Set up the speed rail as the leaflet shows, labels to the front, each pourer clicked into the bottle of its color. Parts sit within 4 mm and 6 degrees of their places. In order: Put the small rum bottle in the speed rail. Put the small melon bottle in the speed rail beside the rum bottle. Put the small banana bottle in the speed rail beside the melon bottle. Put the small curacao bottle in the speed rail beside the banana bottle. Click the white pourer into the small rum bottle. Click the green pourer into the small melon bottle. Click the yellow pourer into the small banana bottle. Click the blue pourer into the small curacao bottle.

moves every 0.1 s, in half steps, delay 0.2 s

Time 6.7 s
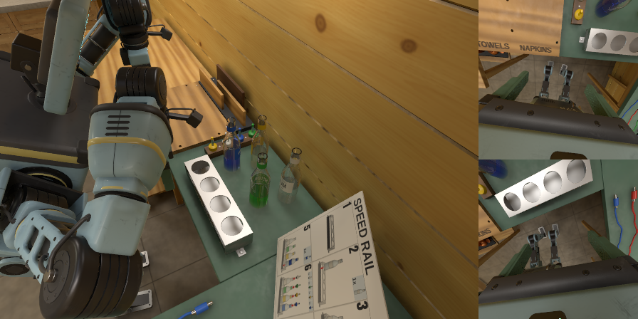C547 R456620356500600500532500405110e451592284 L432611426499600500531500405110e403580493

hold
R500496500e509508504 L500496500e506502499
R498484499e524518514 L498484499e514504497
R500468500e533518519 L498468499e517496497
R500456500e526502522 L500456500501500498500e516484494
R497446501501500498500e512476515 L500446500e511476491
R498450499e498462506 L497450501e507472493
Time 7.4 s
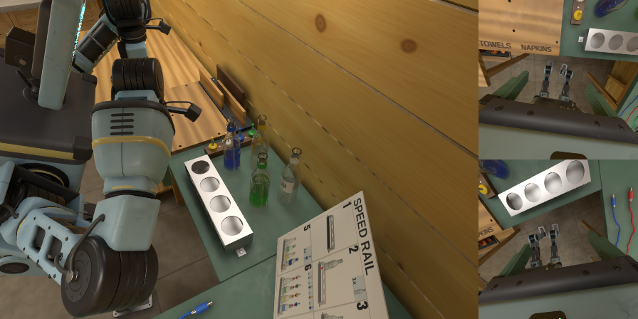C547 R455614356500600500533500405110e455595286 L432606426500600500531500405110e405580493

R498454499e494456501 L497454501e503470495
R500456500e494454501 L498456499e501468496
R500456500e493454500 L500456500e499466494
R500458500e493456500 L500458500e499466494
R500458500e493458500 L500458500e499468494
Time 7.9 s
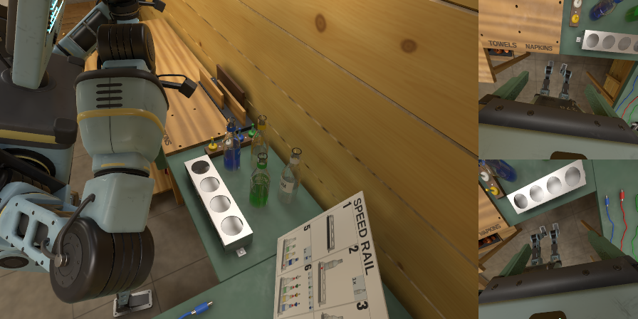C547 R455601356501600500533500405110e456585288 L431592426500600501531501405110e407572491

R500460500e491458499 L500460500e499468494
R502472501e489460498 L504472501e497474498
R503488502499500502500e492474497 L504488501499500502500
R504502501 L504502501
hold
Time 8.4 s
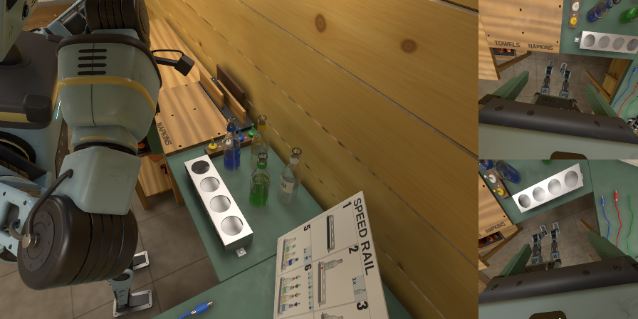C547 R455591356501600500533500405110e453573288 L432582426500600501531501405110e407563489

hold
hold
hold
B500499499
B502495497
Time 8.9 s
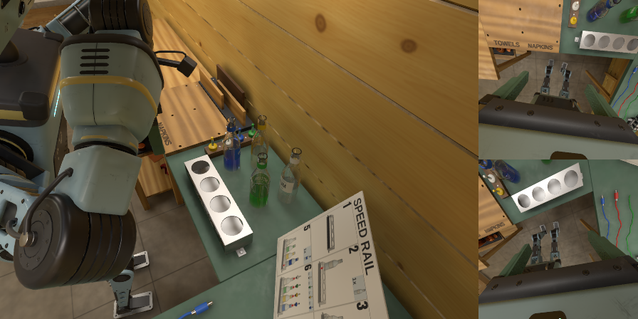C547 R456591356500600500533500405110e453573288 L432583426499600500531500405110e407563489

B504490494
B506484491
B507479488
B509474485
B510471483
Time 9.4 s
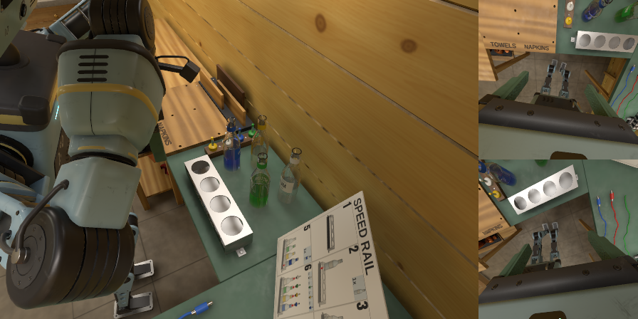C547 R458591350500600500531499405110e454573283 L436583420499600500529500404110e411563485

B511468481
B512466480
B513464479
L500500500 B513464479
B512465479
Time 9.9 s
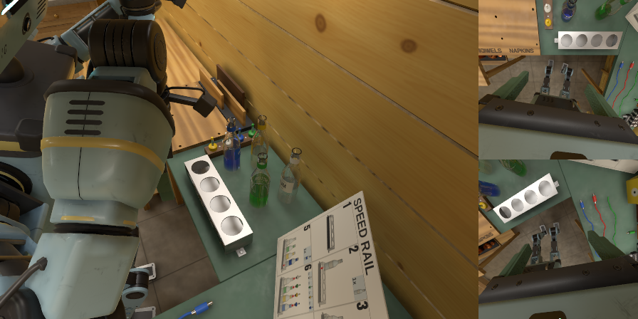C547 R467591328500600500524500403110e457573262 L450583399499600500523500403110e428563467

B512466480
B511468482
B510472484
B508476485
B507480488
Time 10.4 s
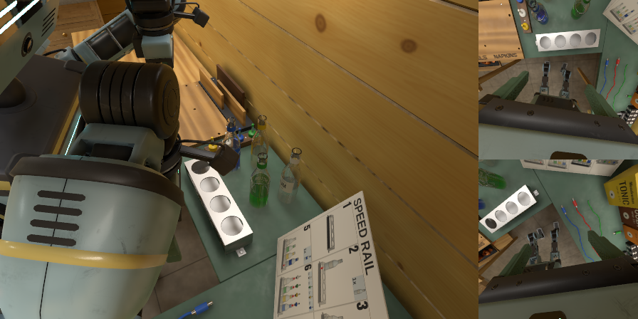C547 R474591303500600500516500401110e460573238 L462583376499600500515501401110e446563445

B505486491
B503491495
hold
hold
hold
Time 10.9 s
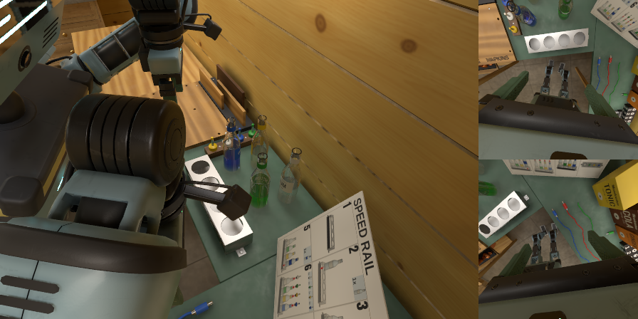C547 R477591292500600500513500401110e460573226 L467583365499600501512501401110e455563433

R513504499500490493500e493498493 L512508503500492500460e494492506
R532512492503478485500e482494483 L531520504500484500460e487488516
R555520489508460474500e470502469 L557534509498472499460e483482518
R573524488513444463500e468524457 L579548514498460499464e481474511
R578528487518438462500e467546452 L593556518500452500500e486478503
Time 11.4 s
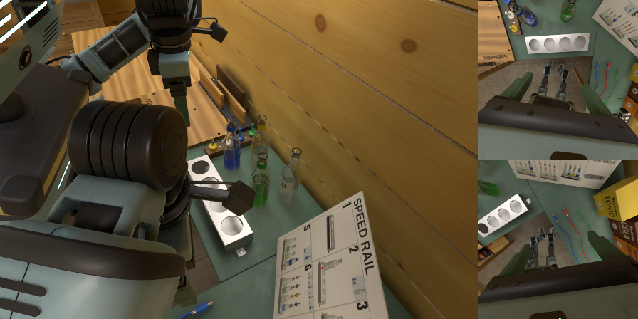C547 R481593292508600502525500403110e458572224 L472586366499600500520500402089e453561434

R574526489520442466500e469554453 L598558519500450500500e503498492
R556518491518458473500e475548469 L599558517499450497500
R534512496511474483500 L598562519499450497500
R514504500506488492500 L597560521501450498500
R503498502502496497500 L598558519501450498500e526528464
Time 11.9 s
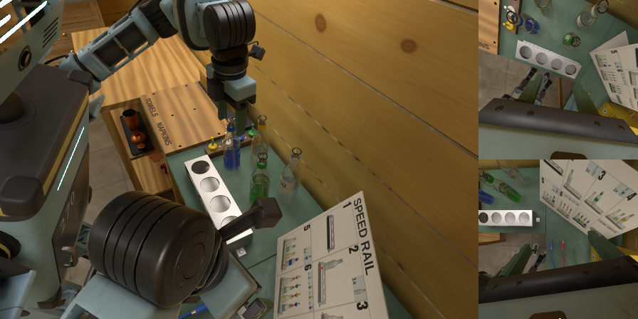C547 R499599289529592527567500426110e450582214 L497601371499600500561500421060e453560434

R500500500 L599562517498450499500e526530460
L596560518498450499500
L590558516501452498500
L579552514501458498500
L558538510501470498500
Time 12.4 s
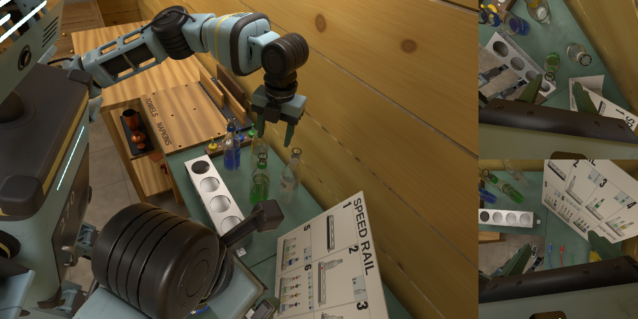C547 R500599289531591529570500428110e449584212 L523618377499600499590500457060e460569424

L536524507501482498500
L518510502501490498500
hold
hold
hold
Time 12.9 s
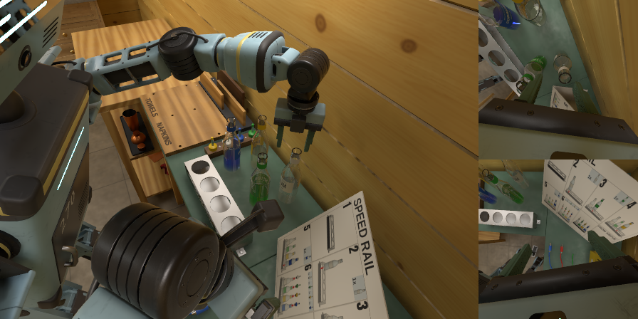C547 R500599289531591529569500428110e449584212 L534625379500600500597500477060e465577412

hold
hold
L501500498
hold
L501500498
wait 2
L511516502500520500500
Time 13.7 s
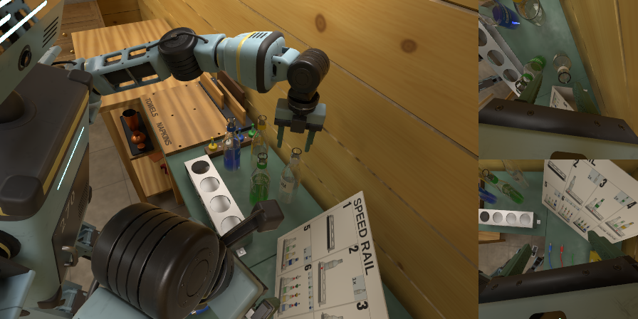C547 R500599289531591529569500428110e449584212 L535625379500600500597500477060e465577411

L521534504500540500500
L517548504499546502500
L506548502500542500500
L502540501500526500500
L500526500
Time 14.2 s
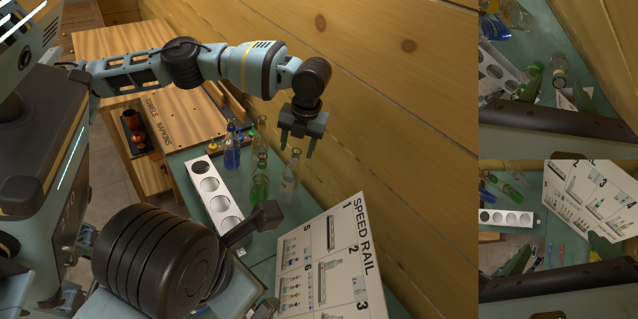C547 R500599289531591529569500428110e449584212 L538631379500600500589500455060e466582408

L500514500
hold
hold
hold
L500500500500502500460
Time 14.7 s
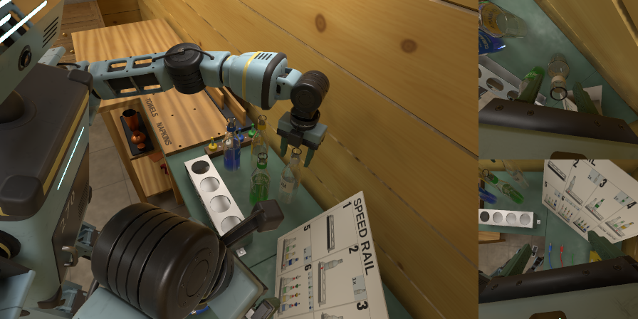C547 R500599289531591529569500428110e449584212 L538637379500600500584500445060e467585409

L499498502500502500460
L495488504500500500460
L488474514500498500460e492474526
L469462532500498500473
L446452548500496500500
L428454555498496499500
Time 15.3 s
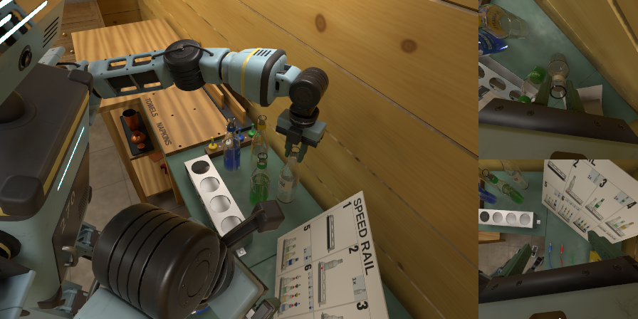C547 R500599289531591529569500428110e449584212 L537635380500600500583500445027e466583412

L417464553498496499500
L405468543500494500500e446472603
L393470532e442470591
L386470520499496502500e442474581
L383472514499494502500e440478568
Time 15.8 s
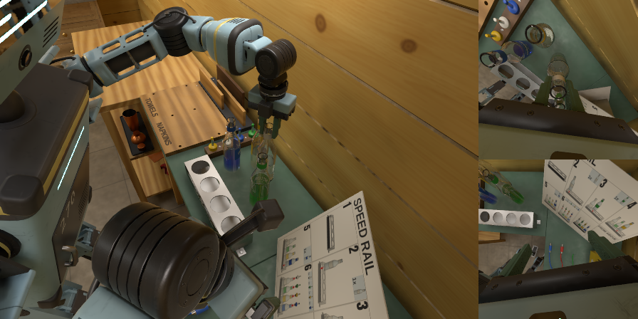C547 R500599289531591529570500428110e449584212 L517625394501600500586499448027e455573441

L384478509500494500500e440480561
L381488505500496500500e442486555
L387492507499496502500
L395494510499496502500
L420496509500496500500
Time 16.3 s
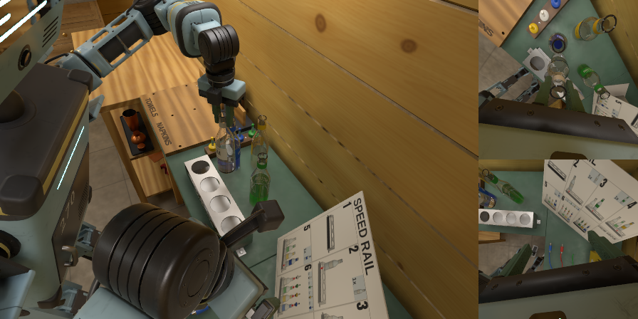C547 R500599289531591529569500428110e449584212 L485620398501600500588499452027e439568459

L448498506
L473498504
hold
hold
L503506499
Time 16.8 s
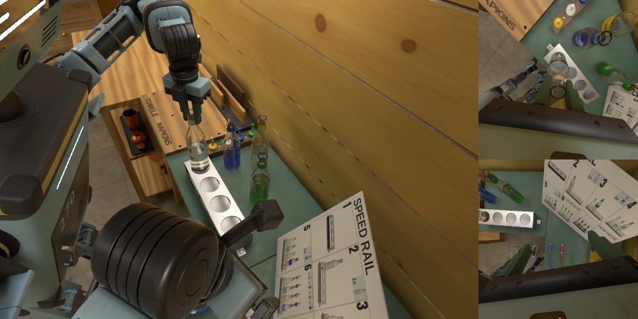C547 R500599289531591529569500428110e449584212 L466619400500600500589500454027e429568467

L503516499
L502528501
L500536500
L500546500e506516502
L500552500e507516500
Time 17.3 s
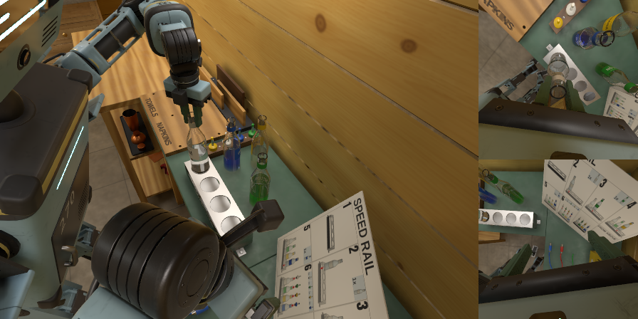C547 R500599289531591529569500428110e449584212 L467623400501600500589499454027e430570468

L498548499e507514500
L500536500
L500516500
hold
hold
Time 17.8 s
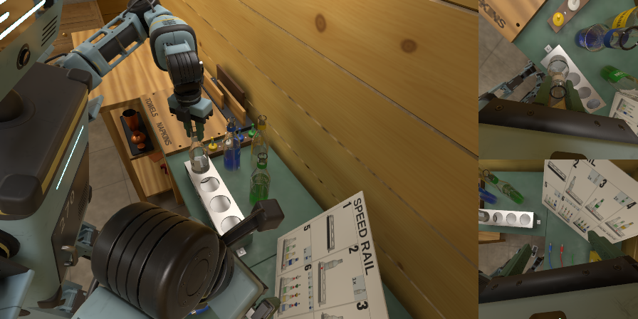C547 R500599289531591529569500428110e449583212 L467635400501600500589499454027e432574468

L499506502
L499508502499500502534
hold
L500500500
L500486500
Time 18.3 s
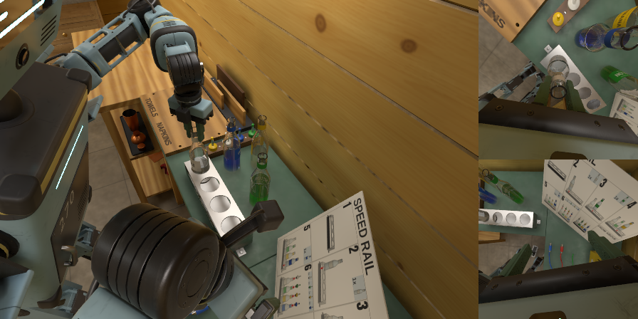C547 R500599289531591529569500428110e449584212 L467636400500600500589500454035e432574468

L500474500500504500500
L504456498500518500500
L514444493502536501500
L539458478502562501500
L565480464500582500500
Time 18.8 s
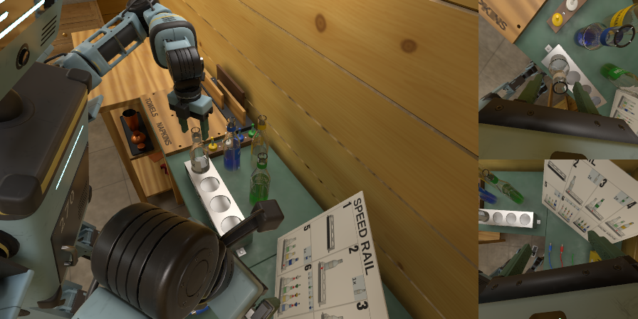C547 R500599289531591529569500428110e449584212 L467631400500600499586499449061e431573468

L579494456500590500500e559502448
L584498457501590498500e559502440
L585500455501592498500e558506438
L583500454501592498500
L585498455501592498500
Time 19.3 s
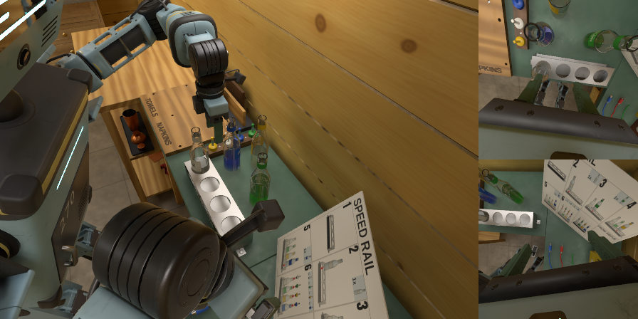C547 R500599289531591529569500428110e449584212 L484625390500600500530500405061e444572456

L584500457501590498500
L578502458501584498500e539510430
L571502461501578498500
L552500472501556498500
L532504485500534500500
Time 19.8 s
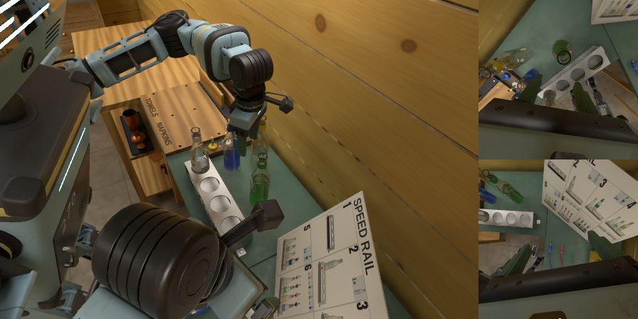C547 R500599289531591529569500428110e450584212 L507625378499600500448500414061e458576437

L515498495499516497500
L504500501
L500502500500500500500
hold
hold
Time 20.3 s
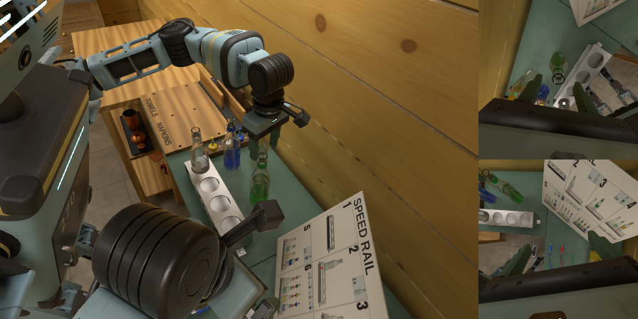C547 R500599289531591529569500428110e449584212 L515624374500600500425500434061e461577429

L499516502
L498532503
L498546503
L499548502
L500542500
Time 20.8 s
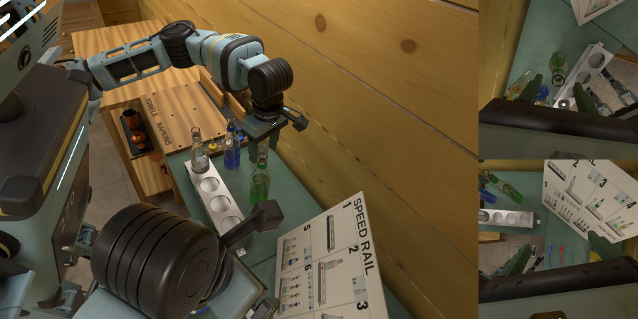C547 R500599289531591529569500428110e449584212 L514628374500600500425500434061e462579430

L500528500e501506503
L500514500
hold
hold
hold
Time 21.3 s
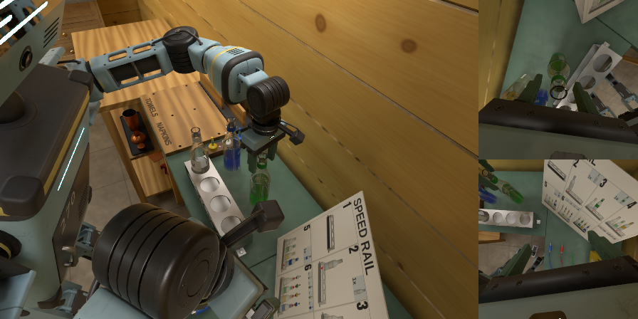C547 R500599289531591529569500428110e449584212 L514638375500600500425500433061e462583431

L500502500501500498460
L500498500501500498460
L497486501500498500460
L492470502499490502460
L483456503500462500471
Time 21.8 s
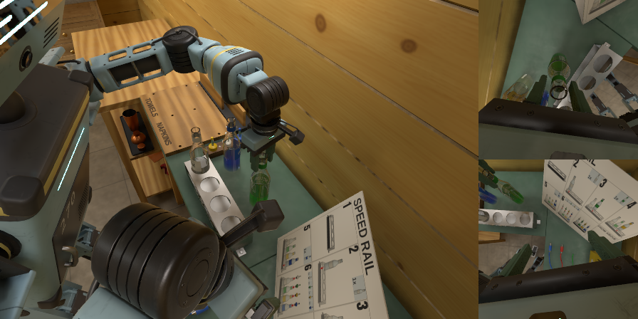C547 R500599289531591529569500428110e449584212 L514637375500600500425500433037e462583431

L476444503500434500500
L463442505498414499500e481460521
L454448508498406499500e478458526
L447458511500402500500e475464531
L443472510499402502500e474468533
